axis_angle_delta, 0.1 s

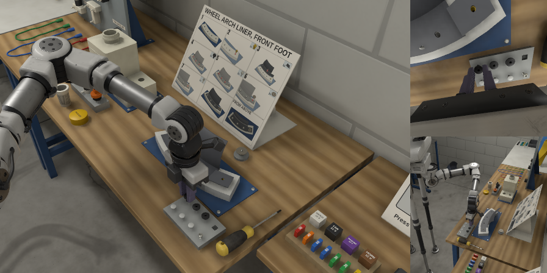R 572 -245 42, 0 0 -100, -39 -92 0, 19. Base. Camera 1 -598 814, 67 35 -66, 46 -89 0

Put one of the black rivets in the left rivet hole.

position: 0.1 0.2 1.7; gripper: 0.0
base: 0.0 0.0 0.0
